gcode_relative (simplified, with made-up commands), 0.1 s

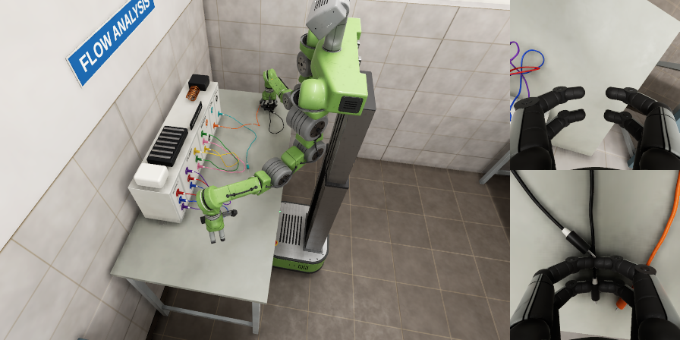R 313 -560 -2, 0 0 -100, 97 24 0, 0, tips 19 -6 131, 18 5 130, -18 11 129, -18 -11 129. L 374 496 193, 0 0 -100, -40 92 0, 26, tips 18 21 131, 18 -21 130, -18 -21 131, -18 21 131. Base. Camera 125 1012 1284, 11 -62 -78, -98 -18 0

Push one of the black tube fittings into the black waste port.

T1 G91 G1 X0.0 Y0.0 Z0.0 A0.0 B0.0 C0.0 S0.2
T2 G91 G1 X0.0 Y0.0 Z0.0 A0.0 B0.0 C0.0 S26.0
